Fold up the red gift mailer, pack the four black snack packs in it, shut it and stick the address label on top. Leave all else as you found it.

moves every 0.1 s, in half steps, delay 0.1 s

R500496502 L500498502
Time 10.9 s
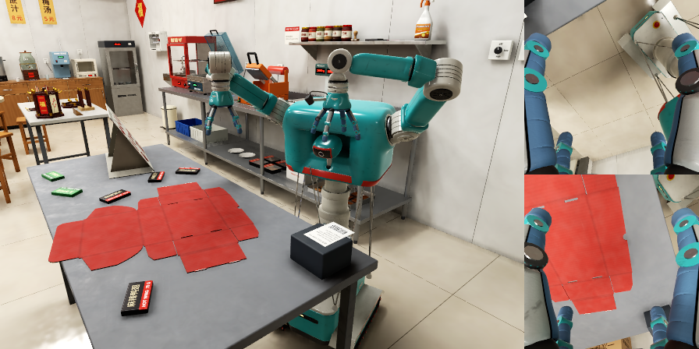C521 R465568542500600499583500444126t500427623i572500623m500572623r428500623e458529613 L555566514500600501418499557126t500573623i573500623m500427623r427500623e626526501

R502492502 L500494502
R502482502e498494498 L502482502e496504491
R503470504e496484499 L503468504e493498485
R501460504e498472500 L501460504e494486489
R500450502e502466498 L501452504e493480493
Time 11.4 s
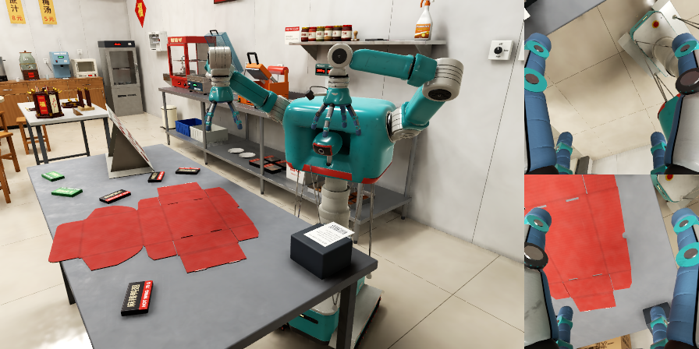C521 R466563542500600499583500444126t500427623i572500623m500572623r428500623e458527613 L555562514499600501418499557126t500573623i573500623m500427623r427500623e625526499

R502446502e502464498 L502448502e493476493
R502450502e502464498 L502450500e495472495
R500454502e502462500 L500452502e495470497
R500456502e502462500 L500456502e495470497
R502456502e500464500 L500458502e498470498
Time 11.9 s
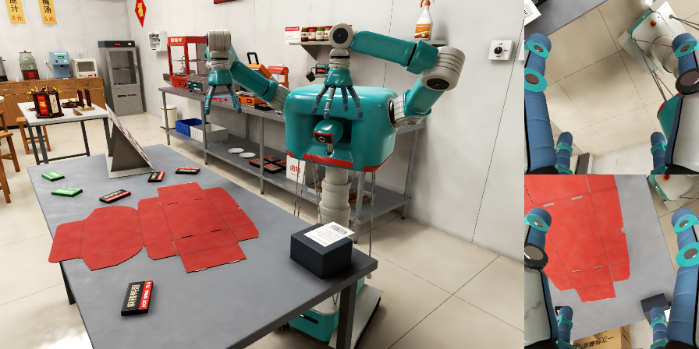C521 R466550543500600499583499444126t500427623i572500623m500572623r428500623e458517612 L555548514499600501418499557126t500573623i573500623m500427623r427500623e623518498

R502456500e500464500 L500458502e498470498
R500456500e502462500 L500454502e496468499
R500458502e500464500 L502456502e498470498
R500458502e500466500 L502458502e497472496
R500458502e500466500 L500462502e495472497
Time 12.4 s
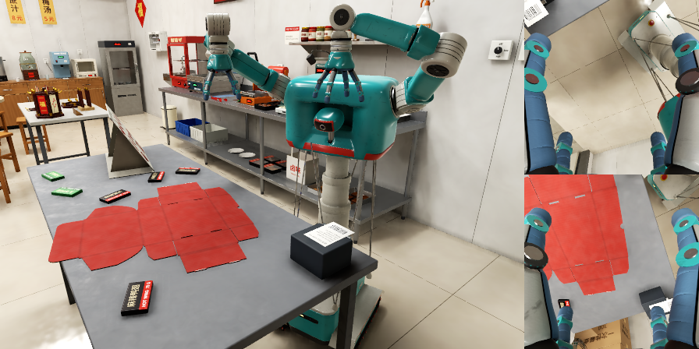C521 R465539542500600499583499444126t500427623i572500623m500572623r428500623e459507612 L555537514499600501418499557126t500573623i573500623m500427623r427500623e622509497

R502458502e500466498 L500460502e495472497
R502462502e498468498 L500460502e495474497
R500468500e496470499 L500466500e495478495
R500478500e494480499 L500480500e496488493
Re496496499 L502492502e497500495
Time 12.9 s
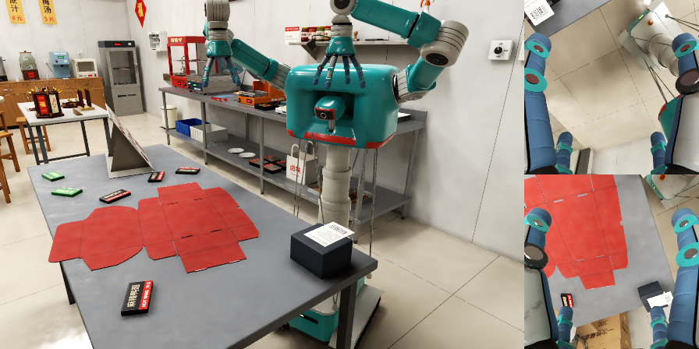C521 R465529542500600499583500444126t500427623i572500623m500572623r428500623e458497612 L555528514499600501418499557126t500573623i573500623m500427623r427500623e620502496

Le498506498
hold
hold
hold
Rt500506500i494500500m500494500r506500500 L477504549536500515500t500494500i494500500m500506500r506500500e509508494
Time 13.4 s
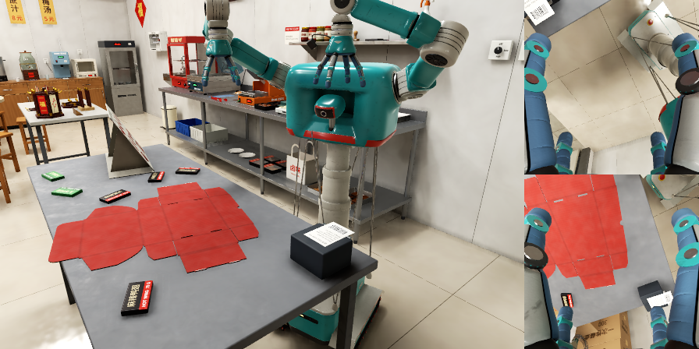C521 R465529542500600500583500444126t500427623i572500623m500572623r428500623e458497611 L555528514499600501418499557126t500573623i573500623m500427623r427500623e620502496

Rt500512500i488500500m500488500r512500500 L453510593571498531500t500488500i488500500m500512500r512500500e511536484
L450496598580492535500t500488500i488500500m500512500r512500500e506560476
Rt500509499i490500499m500490499r510500499 L452476585580486531500t500490500i489500500m500511500r511500500e504568477
Rt500506500i490500500m500490500r510500500 L453458569581480529500t500494500i489500500m500511500r511500500e506564480
Rt500506500i489500500m500489500r511500500 L454446554578474525500t500495500i489500500m500511500r511500500
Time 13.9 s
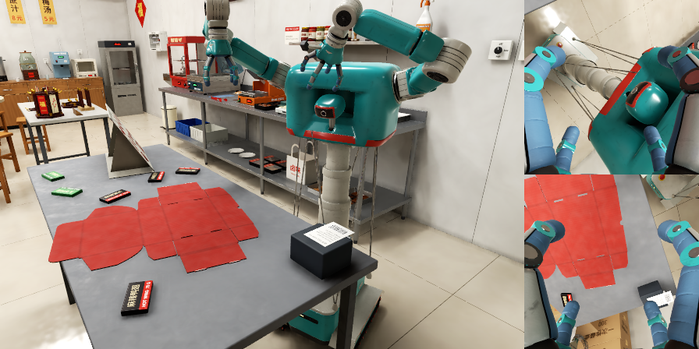C521 R465529542500600500583500444105t500441623i559500623m500559623r441500623e458497611 L543525536473577558421448533104t500559623i559500623m500441623r441500623e621513492

Rt500506500i488500500m500488500r512500500 L453434530578468521500t500495500i489500500m500511500r511500500
Rt500506500i489500500m500489500r511500500 L451430508579464517500t500494500i489500500m500511500r511500500
Rt500507500i489500500m500489500r511500500 L449432482578460511500t500493500i489500500m500511500r511500500
Rt500508500i488500500m500488500r512500500 L449436461575456507500t500492500i488500500m500512500r512500500
Rt500508500i488500500m500488500r512500500 L454448442570454502500t500491500i488500500m500512500r512500500
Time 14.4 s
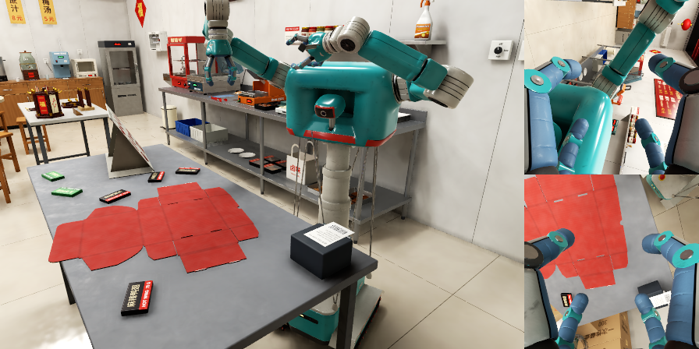C521 R465529542500600500583499444080t500450623i543500623m500543623r457500623e458497611 L528506539441517579432438462079t500550624i543500624m500457624r457500624e624529488

Rt500509500i488500500m500488500r512500500 L459462427567454497500t500491500i488500500m500512500r512500500
Rt500511500i488500500m500488500r512500500 L461480408568450493500t500490500i487500500m500513500r513500500
Rt500512500i494500500m500494500r506500500 L464498391569446486500t500488500i494500500m500506500r506500500
Rt500512500i494500500m500494500r506500500 L473520385566446483500t500487500i494500500m500506500r506500500
Rt500512500i496500500m500496500r504500500 L482536387559448480500t500490499i498500499m500502499r502500499
